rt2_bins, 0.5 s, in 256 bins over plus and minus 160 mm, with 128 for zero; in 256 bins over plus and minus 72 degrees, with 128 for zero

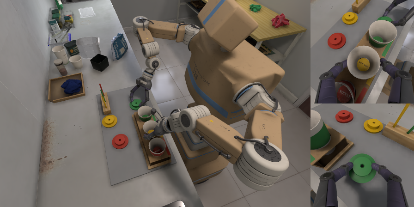R 425 -107 880, 56 38 -74, 56 -83 0, 44, tips 0 -30 146, 0 30 147. L 413 120 932, 33 -48 -81, -83 -56 0, 72, tips 0 50 146, 0 -38 147. Base. Camera 531 510 1614, -21 -60 -77, -94 33 0

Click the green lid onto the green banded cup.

0 128 128 128 128 128 128 197 128 128 128 128 128 128 128 128 128 128 128 128 140 128 121 128 128 135 127 128 128 128
